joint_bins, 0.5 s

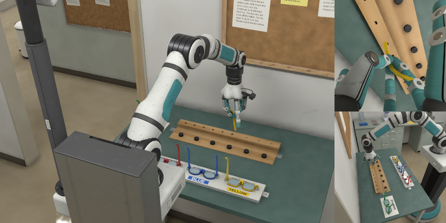R joints 8 46 76 -4 63 -108, 673 -99 128, -11 -5 -99, -22 98 -2, 0, tips 0 -5 144, 96 -31 142, 4 5 147, -7 7 147, -90 -29 145. Torso joints 731. Base. Camera -775 -559 1146, 74 40 -55, 44 -89 -5

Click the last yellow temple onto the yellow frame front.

133 121 139 130 125 120 25 128 128 128 128 128 128 128 128 128 128 128 128 128 128 128 128 128 128 128
